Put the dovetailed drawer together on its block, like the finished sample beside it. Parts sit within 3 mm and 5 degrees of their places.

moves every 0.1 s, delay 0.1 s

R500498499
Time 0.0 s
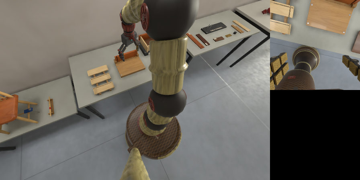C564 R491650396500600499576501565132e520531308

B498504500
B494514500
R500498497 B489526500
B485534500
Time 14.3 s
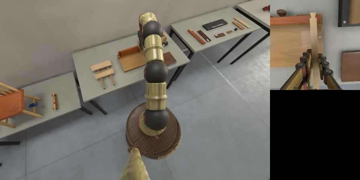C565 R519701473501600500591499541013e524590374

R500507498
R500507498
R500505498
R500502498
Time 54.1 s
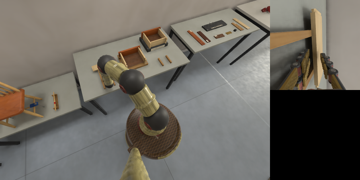C564 R413741431462531587487405528029e463619346

R496498514
R495497513
R497493508
R500491502
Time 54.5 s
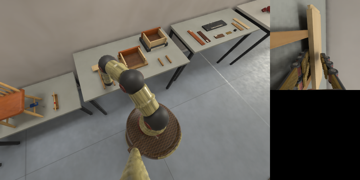C564 R411741436461531587488405528029e463621348

R502492499
hold
hold
R501498500500499500471
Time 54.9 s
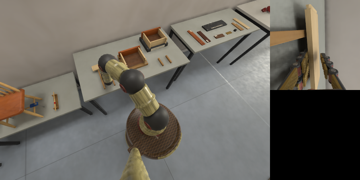C564 R411739437461531587487405528029e464619348

hold
R501498500
hold
hold
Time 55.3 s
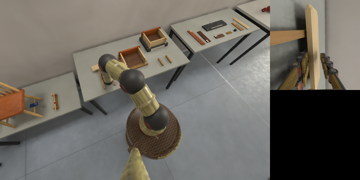C564 R411739437461531587487405528029e464619348

hold
hold
hold
hold
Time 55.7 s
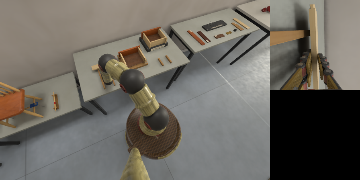C564 R410739437461530587487405527013e464619348

hold
hold
hold
R504491497497500499500
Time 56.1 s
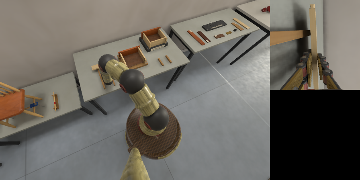C564 R410738438460529587488404526012e464620348

R505478497495499498500
R508464499491497495500
R513457500487495493500
R517456500485494492500
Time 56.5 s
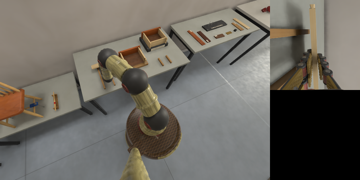C564 R412730436460539583482408534011e467609347

R519460500484494491500
R522464501484494490500
R526468500484495490500
R533472500484496489500
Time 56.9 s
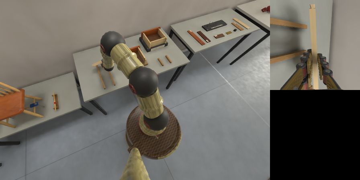C564 R419715437460561568467421552011e478584345

R538475500484498489500
R542477501484501489500
R543480500484504490500
R543481500483505490500
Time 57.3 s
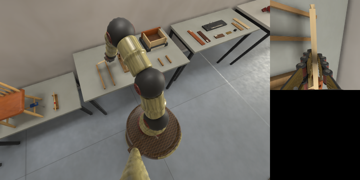C564 R434705437470580551456440567011e489569343

R545481501483505490500
R545480502483505490500
R544480501483505491500
R543481500483505491500
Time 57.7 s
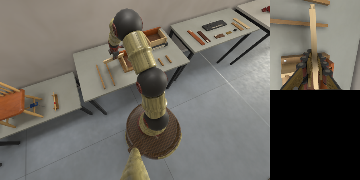C564 R451699437484594532454465581011e496562344

R541485499483505492500
R538494499483505492500
R533502500484504493500
R525508500488503495500
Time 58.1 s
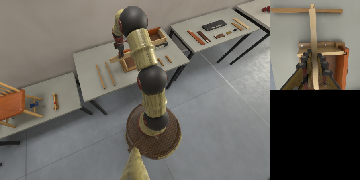C564 R467695437496600509457491590011e500562349

R516509499492502497500
R508505498496501498500
hold
hold
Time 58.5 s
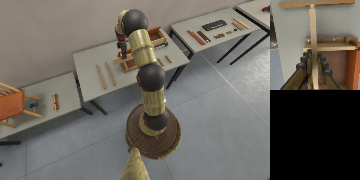C564 R473698436501600498459502591011e502568354

hold
R511500501
R522502503
R529503504
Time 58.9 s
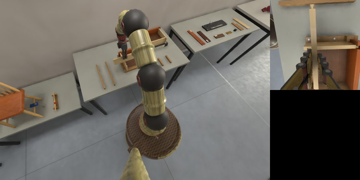C564 R476699437501600498459502591011e502568355

R530503505
R529503505500500500500
R529504505
R529503504
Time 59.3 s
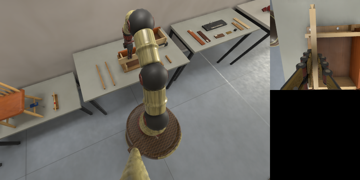C564 R487701440500600498459502591011e508569357

R530503504
R529503504
R528504504499500500500
R521506503
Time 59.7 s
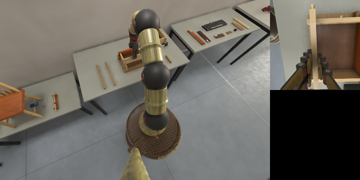C564 R498703442500600498459502591011e514570359

R512507501
R504507500
R500507499
R499507498
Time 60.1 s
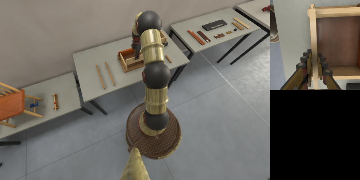C564 R504707443500600497459503591011e516572361

R500506498
R500503498
hold
R500498498
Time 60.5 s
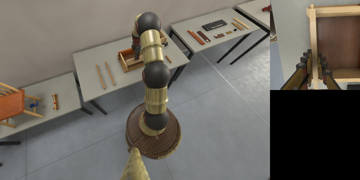C564 R504710443500600497459503591011e516574362

hold
R500499498
R500506498
R500515498
R500521498
R500522498
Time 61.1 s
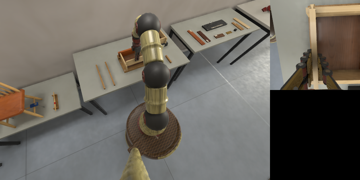C564 R504713443500600497459502591011e516576364

R500518499
R500513499
R500509499
R500506499
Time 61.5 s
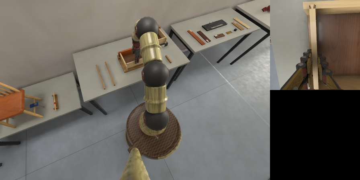C564 R504721443500600497459503591011e516581367

R500505500
R499504501
R499502501
hold
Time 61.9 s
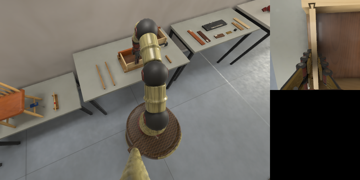C564 R504725444500600497459503591012e515584368

hold
R500498499
hold
hold
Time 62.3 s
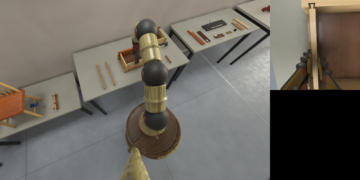C564 R504725444500600497459503591011e515584369

hold
R499499499500500500517
hold
hold
hold
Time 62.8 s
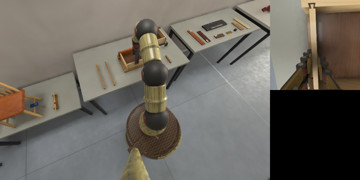C564 R504725444500600497459503591012e515584369

R500498499
hold
hold
hold
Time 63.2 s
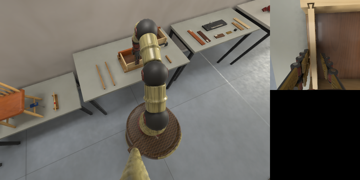C564 R504726444500600497459503591029e515584368

R500498498
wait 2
R500489499
R500479499501500500510
R501466500
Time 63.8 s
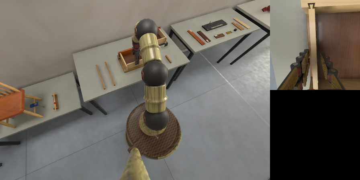C564 R504725444500600497459503591029e515583368

R504460499500500500538
R508454503
R512454504500500500540
R514454505500500500540
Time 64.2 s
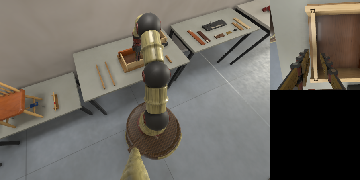C564 R505712444500600498459502591029e517574363

R514453505499501500540
R513455504499501500540
R512460503500500500540
R509469502500500500540
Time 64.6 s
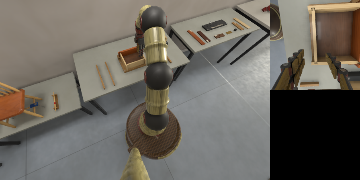C564 R510693447500600497459502591058e521566358

R506478501500500499540
R503490500500500499540
R501495500500500500540
R500498499500500500534
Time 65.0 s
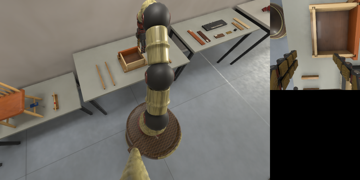C564 R514682449500600498459502591098e522563356

R500498498
hold
hold
hold
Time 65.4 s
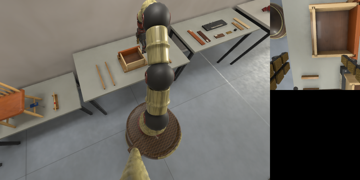C564 R514682448500600498459502591131e522563356

hold
hold
hold
hold
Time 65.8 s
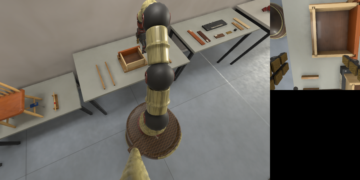C564 R514682448500600498459502591132e522563356

hold
hold
hold
hold
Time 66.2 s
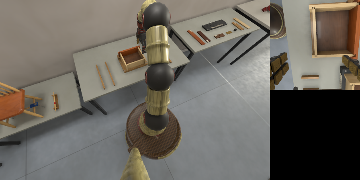C564 R514682448500600498459502591132e522563356

done
